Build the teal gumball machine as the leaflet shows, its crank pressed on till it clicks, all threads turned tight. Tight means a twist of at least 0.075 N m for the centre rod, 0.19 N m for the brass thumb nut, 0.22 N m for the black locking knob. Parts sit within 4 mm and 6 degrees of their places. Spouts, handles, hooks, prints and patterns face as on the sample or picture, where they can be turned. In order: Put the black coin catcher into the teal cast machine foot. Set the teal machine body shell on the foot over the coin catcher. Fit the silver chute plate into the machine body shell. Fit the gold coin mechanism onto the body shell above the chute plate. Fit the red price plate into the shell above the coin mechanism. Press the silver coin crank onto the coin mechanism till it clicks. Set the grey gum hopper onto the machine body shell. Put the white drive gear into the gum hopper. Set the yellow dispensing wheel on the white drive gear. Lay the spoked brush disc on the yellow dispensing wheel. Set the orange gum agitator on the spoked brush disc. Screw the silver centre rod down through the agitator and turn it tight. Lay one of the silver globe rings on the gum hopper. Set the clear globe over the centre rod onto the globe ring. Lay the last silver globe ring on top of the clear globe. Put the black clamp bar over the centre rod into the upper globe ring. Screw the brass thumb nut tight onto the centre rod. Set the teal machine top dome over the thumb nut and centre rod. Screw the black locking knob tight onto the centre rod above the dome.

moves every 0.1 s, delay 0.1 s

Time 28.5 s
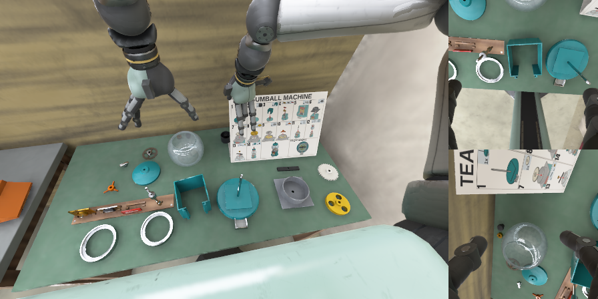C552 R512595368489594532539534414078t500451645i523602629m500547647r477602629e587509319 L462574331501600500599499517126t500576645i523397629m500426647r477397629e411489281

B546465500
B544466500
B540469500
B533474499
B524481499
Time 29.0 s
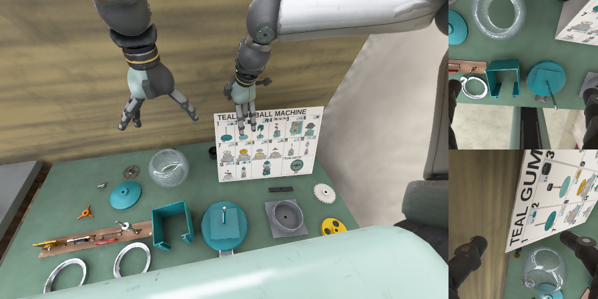C553 R512595367488594532539534414078t500451645i523602629m500547647r477602629e585509316 L462574330500600500599500517126t500576645i523397629m500426647r477397629e410489279

B513490500
hold
hold
hold
hold
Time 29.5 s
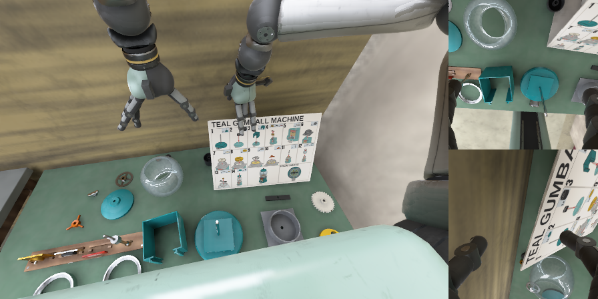C552 R512595367488594532539534414078t500451645i523602629m500547647r477602629e585509316 L462574330501600500599499517126t500576645i523397629m500426647r477397629e409489278

hold
hold
hold
hold
hold
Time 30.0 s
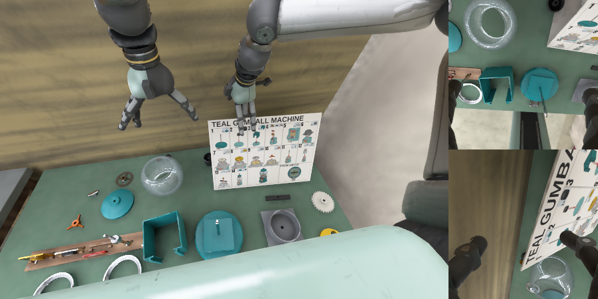C553 R512595367488594532539534414078t500451645i523602629m500547647r477602629e585509315 L462574330501600500599499517126t500576645i523397629m500426647r477397629e409489277

hold
L502501508499498500500t500497500m500504500
L505500517499495499500t500493500m500507500
L509500528498492499500t500490500m500510500
L511501538497490499500t500489500m500510500e539502518
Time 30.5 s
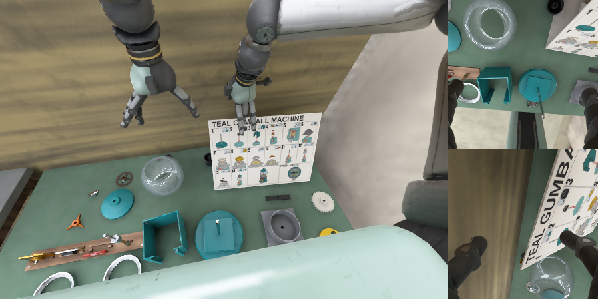C553 R512595367488594532539534414078t500451645i523602629m500547647r477602629e585509315 L463574336501600499598499522122t500571645i523397629m500431647r477397629e415490282

L512503544496488499500t500490500m500511500e547505521
L512504546496487498500t500492500m500511500e548515525
L511514543496486498500t500494500m500511500
L509524539496484497500t500494500m500510500
L507535530497483496500t500494499m500504500
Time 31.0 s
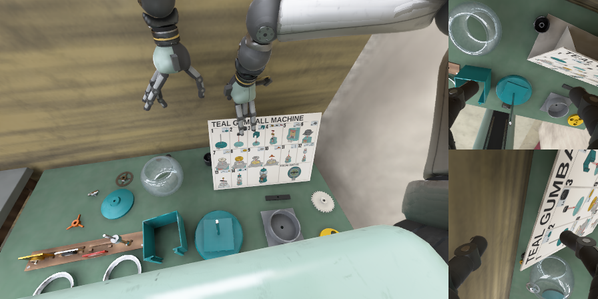C553 R512595367488594532539534414078t500451645i523602629m500547647r477602629e584509315 L470578360506599490589499545094t500559646i523397629m500448647r477397629e440500295

L504543519497484496500t500493499m500504500
L501548510497485496500m500500499
L500550504498486497500t500495500i500502502m500515499r500502502
L499551501498487497500t500502500i500501500m500501500r500501500
L499551500498488496500t500499500i500500499r500500499
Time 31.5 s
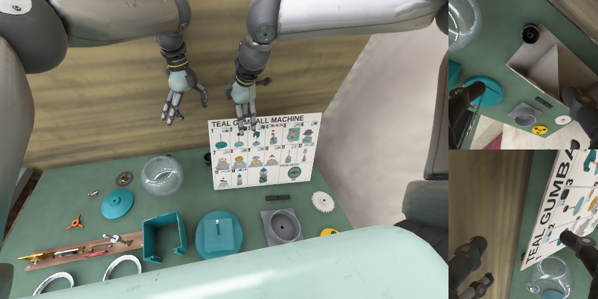C553 R512595367488594532539534414078t500451645i523602629m500547647r477602629e585509315 L472603368516598486572498569077t500551645i523398630m500457646r477398630e436520305

L499550499498488496500t500499500i500499499m500498500r500499499e483540510
L500550499498487496500t500496500m500497500e485541508
L499551499497487496500t500497500e487538506
L499550499498487497500
L499551499498487497500
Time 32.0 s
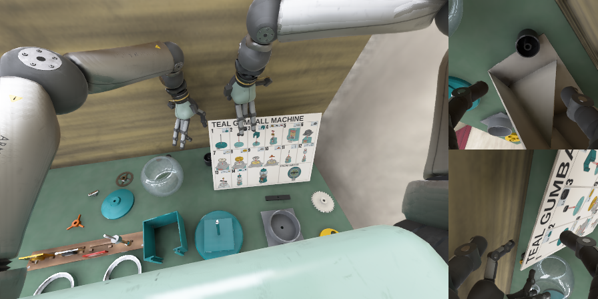C553 R512595367488594532539534414078t500451645i523602629m500547647r477602629e585509315 L471632368526596486553498585078t500550645i523397629m500454647r477397629e428541308

L500549499498488496500
L500547499498489496500
L500541500498490497500
L500531499498492498500
L500521498499495499500
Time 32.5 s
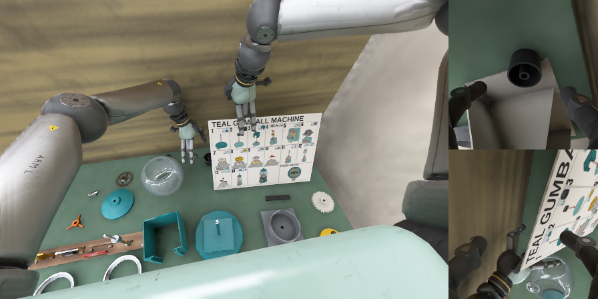C553 R512595367488594532539534414078t500451645i523602629m500547647r477602629e585509315 L471657368534593488534500594079t500549645i523397629m500453647r477397629e429559308

L500511499500497499500
hold
hold
hold
hold
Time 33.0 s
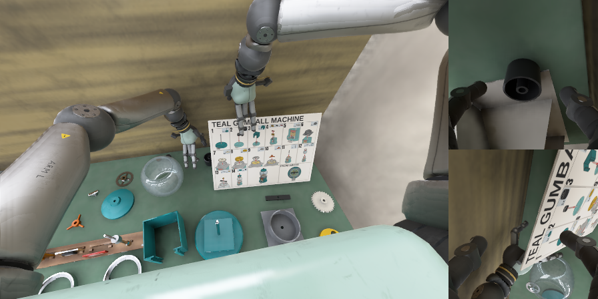C553 R512595367488594532539534414078t500451645i523602629m500547647r477602629e585509315 L471661368536593488530500595079t500549645i523397629m500453647r477397629e428561308

hold
hold
L499500498
hold
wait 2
L507502497
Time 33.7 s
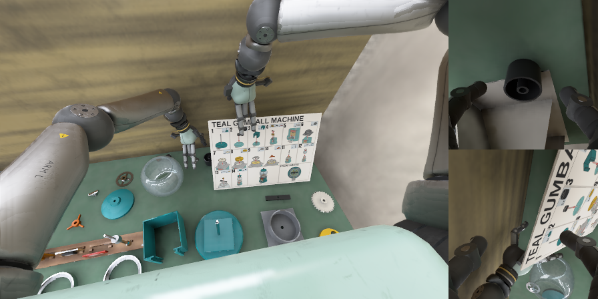C553 R512595367488594532539534414078t500451645i523602629m500547647r477602629e585509315 L471660367536593488530500595079t500549645i523397629m500453647r477397629e428561308

L515504494
L522506492
L523509491
L516515493
L507518497
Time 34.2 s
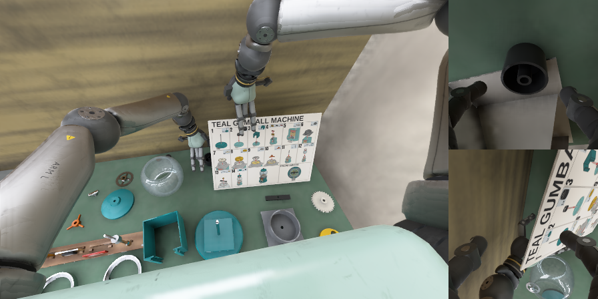C553 R512595367488594532539534414078t500451645i523602629m500547647r477602629e585509315 L481665364536593488530500595079t500549645i523397629m500453647r477397629e431564308

L502518499
L499515499
L499508499
L500503499
hold
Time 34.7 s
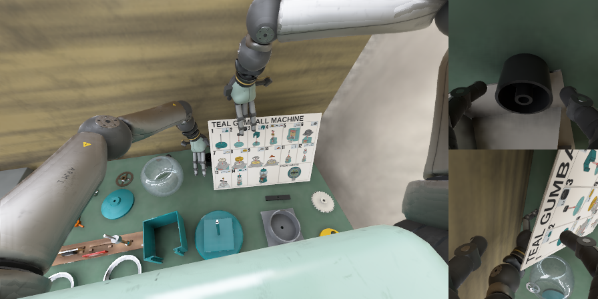C553 R512595367488594532539534414078t500451645i523602629m500547647r477602629e585509315 L481671364536593488531500595079t500549645i523397629m500453647r477397629e435568307

hold
Lt500499500m500502500
Lt500496500m500505500
hold
Lt500496500m500505500
Lt500497500m500505500
Lm500505500
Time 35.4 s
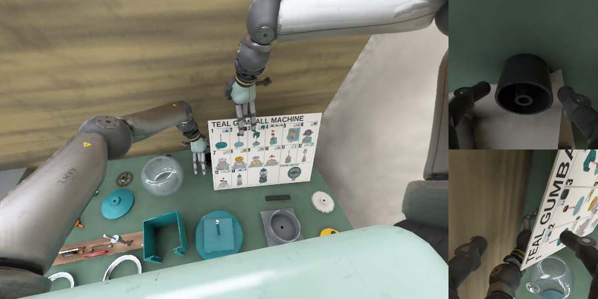C553 R512595367488594532539534414078t500451645i523602629m500547647r477602629e585509315 L481671364536593488530500595070t500546645i523397629m500458647r477397629e435568307

Lt500498500m500505500
Lt500496500m500505500
Lt500495500m500505500
Lm500505500
Lt500495500m500505500
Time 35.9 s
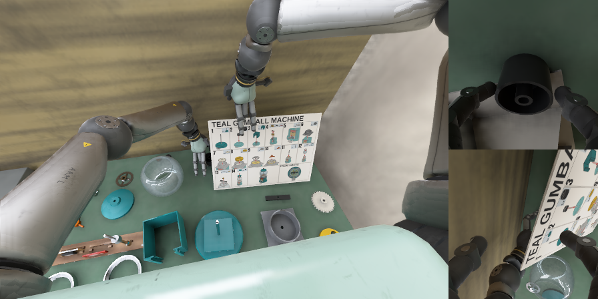C553 R512595367488594532539534414078t500451645i523602629m500547647r477602629e585509315 L481671364536593488530500595059t500542645i523397629m500465647r477397629e435568307

Lt500495500m500505500
Lt500495500m500505500
Lt500498499m500504499
Lt500494499i500504504m500511498r500504504
Lt500490498i500506505m500517495r500506505
Lt500489498i500506505r500506505
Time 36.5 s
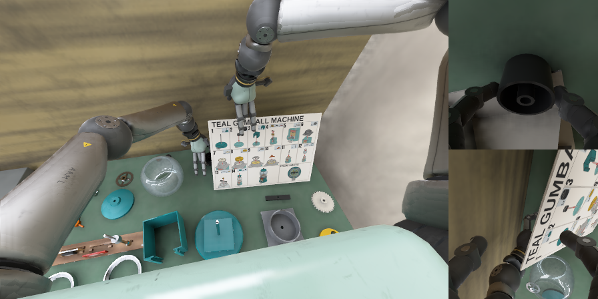C553 R512595367488594532539534414078t500451645i523602629m500547647r477602629e585509315 L481671364536593488530500595052t500539645i523400631m500469647r477400631e435568307

Lt500487498i500506505m500517496r500506505
Li500506505r500506505
Li500506505r500506505
Lt500488498i500506505r500506505
L500499499
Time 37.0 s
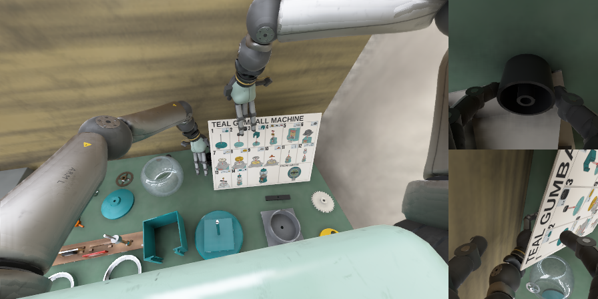C553 R512595367488594532539534414078t500451645i523602629m500547647r477602629e585509315 L481671364536593488530500595051t500538645i523408638m500469646r477408638e435568307

L499497499
L499494499
L500487499
L500480498500499501500
L497474494500495502500
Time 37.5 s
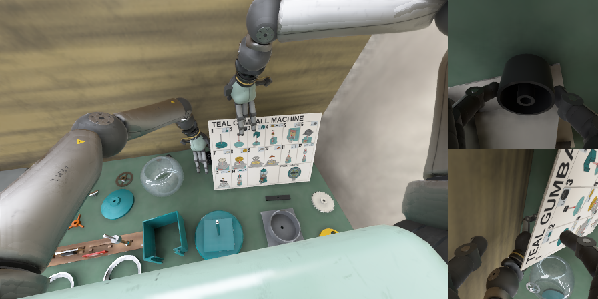C553 R512595367488594532539534414078t500451645i523602629m500547647r477602629e585509315 L481665364535593489530500595051t500538645i523412641m500469646r477412641e432564308

L493471489499491503500
L490472485498487504500
L489475483498484505500
L489477482498483505500
L489477482498483505500
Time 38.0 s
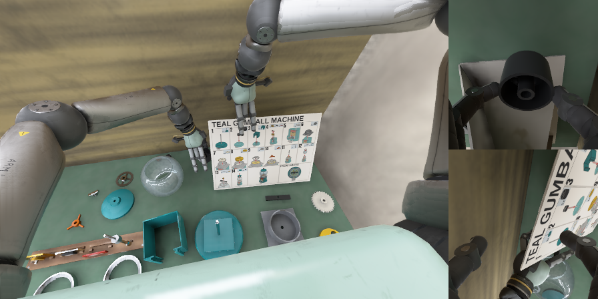C553 R512595367488594532539534414078t500451645i523602629m500547647r477602629e585509315 L476651357530595495504504600051t500538645i523412641m500469646r477412641e413556305

L489477482498483505500
L489478482498483505500
L489478482498483505500
L489477482498483505500
Re499500500 L489478482498483505500e489479494
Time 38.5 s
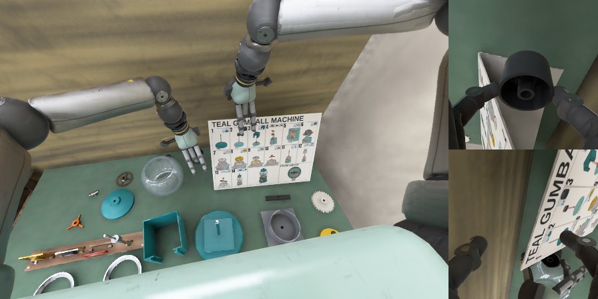C553 R512595367488594532539534414078t500451645i523602629m500547647r477602629e585509315 L470638348522598501471506596051t500538645i523412641m500469646r477412641e401550300

L489478483498483505500e493468495
L489478482497483505500e495469495
L489478482497483505500e497473495
L488478483498483506500e498469494
L489478482498483506500e500467493
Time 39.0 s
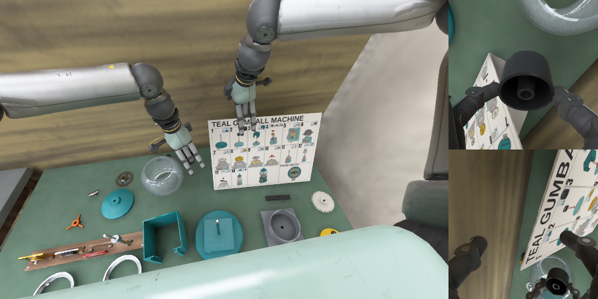C553 R512595367488594532539534414078t500451645i523602629m500547647r477602629e585509315 L464625339511599503442505581051t500538645i523412641m500469646r477412641e398534297

L489477482498483505500e500470492
L489478483498483505500e501470491
L489480484498484505500e503470491
L491482485498486504500e504472491
L494486489498489503500e504480494
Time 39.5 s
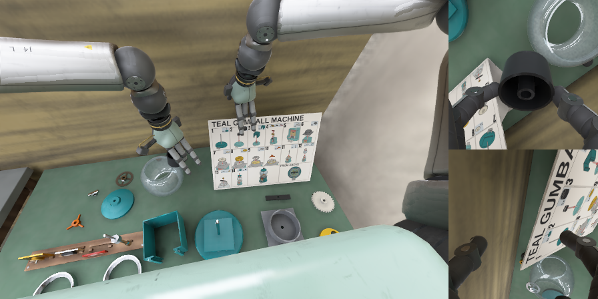C553 R512595367488594532539534414078t500451645i523602629m500547647r477602629e585509315 L458613330502600502419501559051t500538645i523412641m500469646r477412641e398517291

L496491492499493503500e503488496
L497496496499496502500e502493498
L499499498
hold
hold
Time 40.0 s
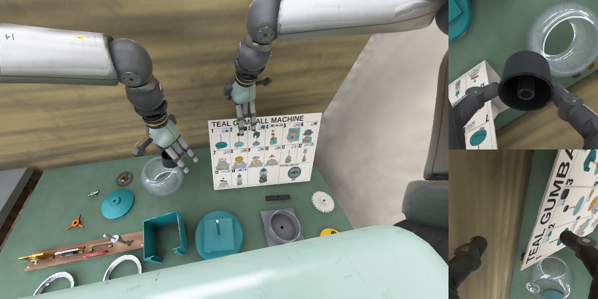C553 R512595367488594532539534414078t500451645i523602629m500547647r477602629e585509315 L456611328499600500415499553051t500538645i523412641m500469646r477412641e399513290

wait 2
B497500500
B490498500
B479496500
B467494500
L502498496501500500500 B457492500
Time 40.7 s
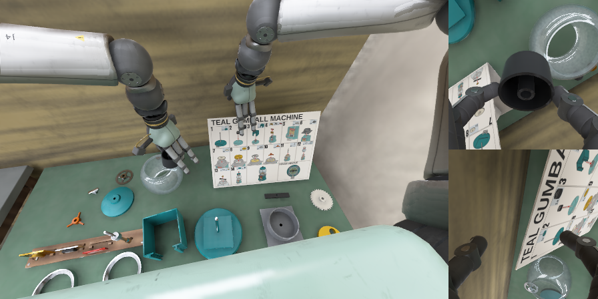C553 R512595366488594531539533414078t500451645i523602629m500547647r477602629e586509312 L456611327499600500415500553051t500538645i523412641m500469646r477412641e400513287

B449491500
B443490500
B440489500
B438489501
B436489501
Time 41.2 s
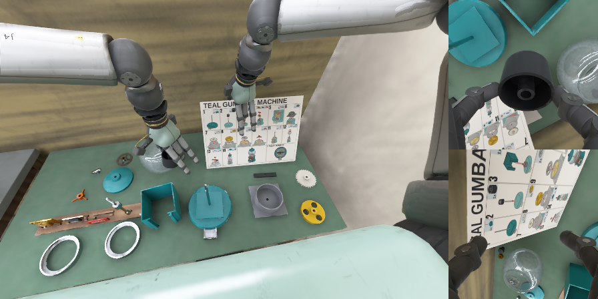C553 R512595367488594532539534414078t500451645i523602629m500547647r477602629e586509311 L456611328500600500415499553051t500538645i523412641m500469646r477412641e400513286

L500500498 B440489500
B443490500
B449491500
B458492500
B465494500
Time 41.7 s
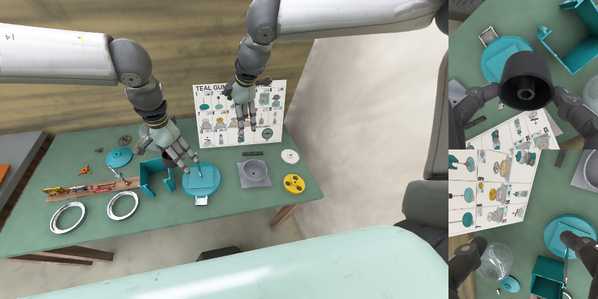C552 R512595367488594532539534414078t500451645i523602629m500547647r477602629e585509314 L456611329499600500415499553051t500538645i523412641m500469646r477412641e399514289

B477496500
B487498500
hold
hold
hold
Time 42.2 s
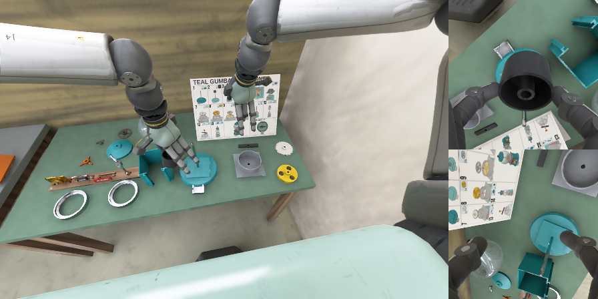C553 R512595367488594532539534414078t500451645i523602629m500547647r477602629e584509316 L456611328499600500415499553051t500538645i523412641m500469646r477412641e399513291

hold
hold
hold
hold
hold
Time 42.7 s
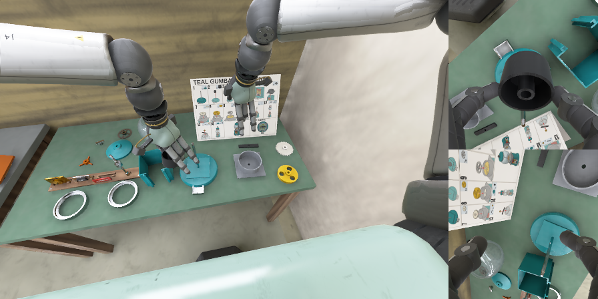C553 R512595367488594532539534414078t500451645i523602629m500547647r477602629e585509315 L456611328499600500415499553051t500538645i523412641m500469646r477412641e399513290

L500503503
L499505507
L499504505
L500501502500500499500
L500500499
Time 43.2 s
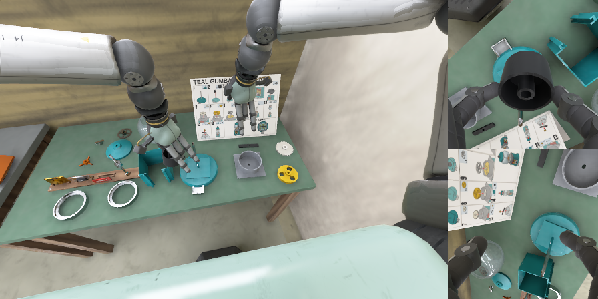C553 R512595367488594532539534414078t500451645i523602629m500547647r477602629e585509315 L456612330500600500415500553051t500538645i523412641m500469646r477412641e399514291

hold
hold
hold
L505500506502500499500
L510500515505500497500
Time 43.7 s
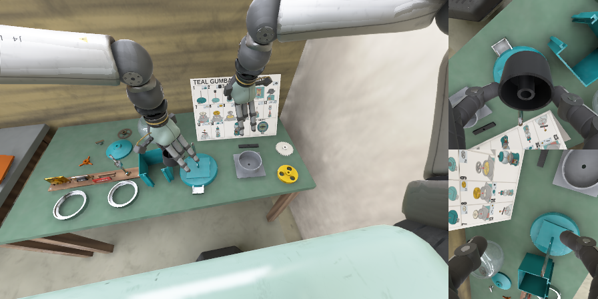C553 R512595367488594532539534414078t500451645i523602629m500547647r477602629e585509315 L456612331500600500415500553051t500538645i523412641m500469646r477412641e399515291

L516501524508500494500
L521502531511500492500
L522502532512500491500
L521502531511500492500
L515505522508500494500
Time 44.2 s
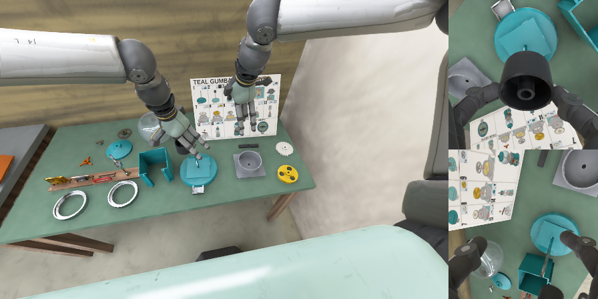C553 R512595367488594532539534414078t500451645i523602629m500547647r477602629e585509315 L466613346513598517415502553051t500538645i523412641m500469646r477412641e400520294

L509507513505500496500
L503506505e501502501
hold
L500500499501500500500
hold
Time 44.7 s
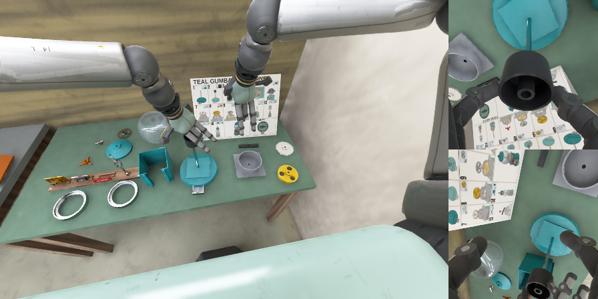C553 R512595367488594532539534414078t500451645i523602629m500547647r477602629e585509315 L470615352517596523415502553051t500538645i523412641m500469646r477412641e400521295

hold
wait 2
L500501498
L500502498
L500504498
L500505498
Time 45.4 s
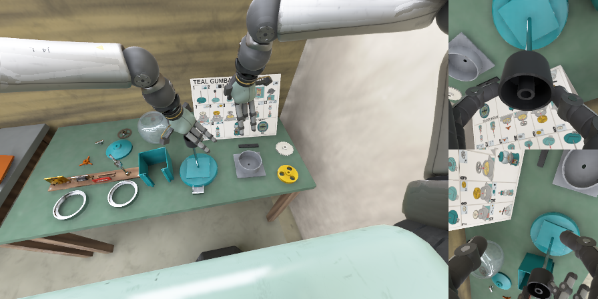C553 R512595367488594532539534414078t500451645i523602629m500547647r477602629e585509315 L470615352517596524415502553051t500538645i523412641m500469646r477412641e400522295

L500505499
L500499499
hold
hold
hold
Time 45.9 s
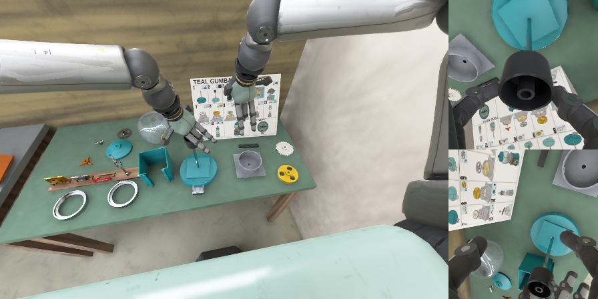C553 R512595367488594532539534414078t500451645i523602629m500547647r477602629e585509315 L470616352517596524415502553051t500538645i523412641m500469646r477412641e400522295

hold
hold
L500501498
hold
L499501499
L498501499
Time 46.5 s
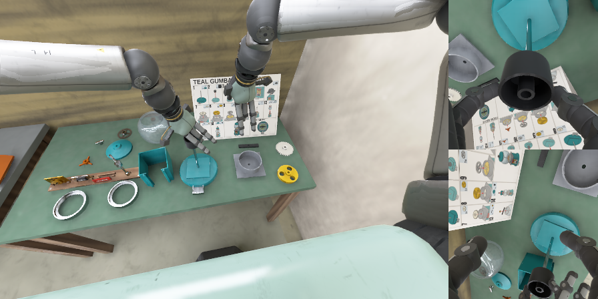C553 R512595367488594532539534414078t500451645i523602629m500547647r477602629e585509315 L470616352517596524415502553051t500538645i523412641m500469646r477412641e400522295

L499501500
L500501501
L501501501
L501500500
L502500499
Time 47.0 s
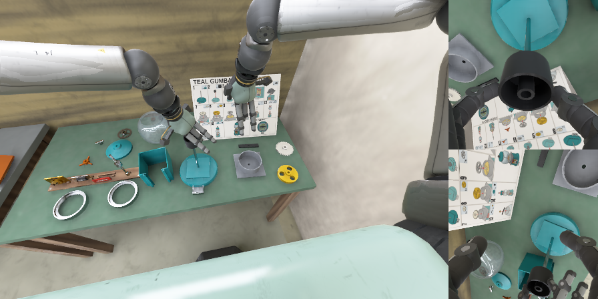C553 R512595367488594532539534414078t500451645i523602629m500547647r477602629e585509315 L469616352517596524415502553051t500538645i523412641m500469646r477412641e400522295

L502500499
L502501498
L502501497
hold
L501500497
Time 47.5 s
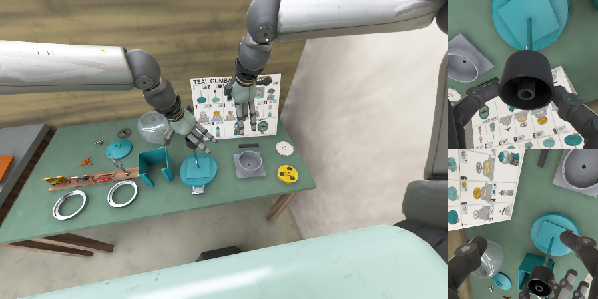C553 R512595367488594532539534414078t500451645i523602629m500547647r477602629e585509315 L470616352517596524415502553051t500538645i523412641m500470646r477412641e400522295

L500500496
hold
L499501498
hold
L499500499
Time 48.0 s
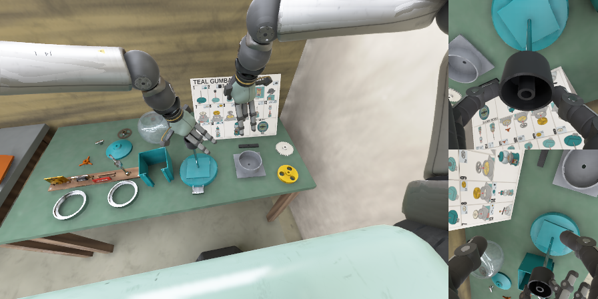C553 R512595367488594532539534414078t500451645i523602629m500547647r477602629e585509315 L470616351517596524415502553051t500538645i523412641m500470646r477412641e400522295

L499500500
hold
L501500500
hold
hold
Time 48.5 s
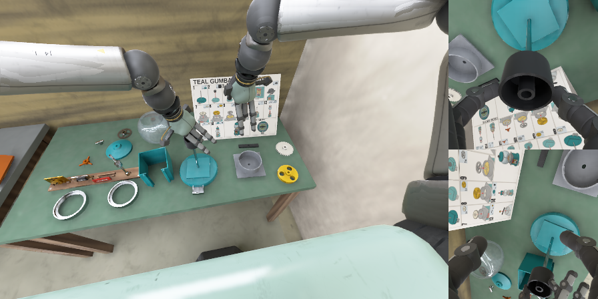C553 R512595367488594532539534414078t500451645i523602629m500547647r477602629e585509315 L470616352517596524415502553051t500538645i523412641m500470646r477412641e400522295

hold
L500502499
L500504499
L500505499
L500505499
L500505499
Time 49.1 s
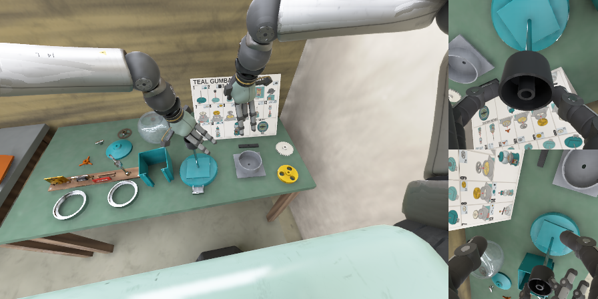C553 R512595367488594532539534414078t500451645i523602629m500547647r477602629e585509315 L470618352517596524415502553051t500538645i523412641m500470646r477412641e400523295

L500505499
L500500499
hold
hold
hold
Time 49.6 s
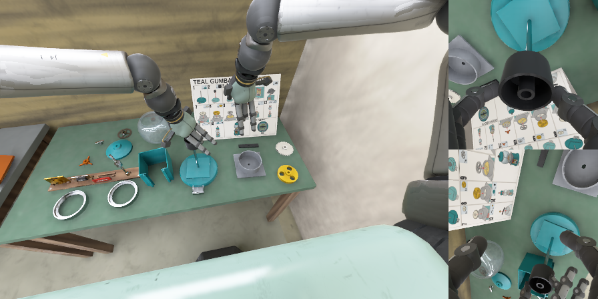C553 R512595367488594532539534414078t500451645i523602629m500547647r477602629e585509315 L470618352517596524415502553051t500538645i523412641m500469647r477412641e400524295

hold
hold
L499501498
L499502497
L498502498
L497502499
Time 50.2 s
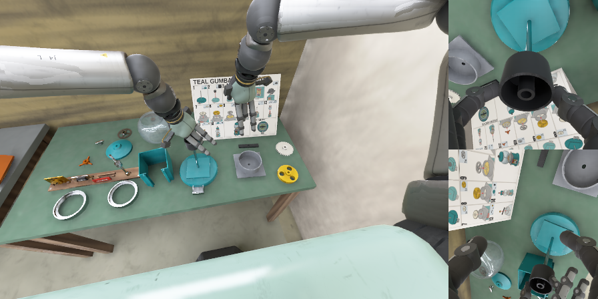C553 R512595367488594532539534414078t500451645i523602629m500547647r477602629e585509315 L470618351517596524415502553051t500538645i523412641m500469647r477412641e399524295

L498502501
L500500502
L502500502
L502500502
L503500500
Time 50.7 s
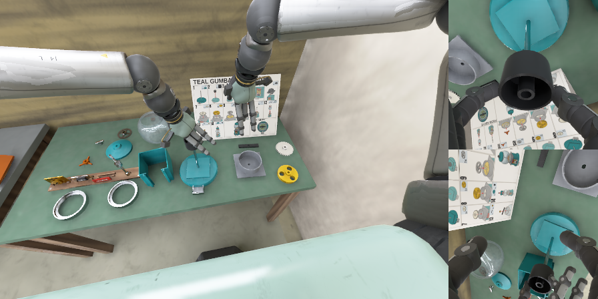C553 R512595367488594532539534414078t500451645i523602629m500547647r477602629e585509315 L469619352517596523415502553051t500538645i523412641m500469647r477412641e400524296

L503500499
L503500498
L503501496
L502501495
L502500495
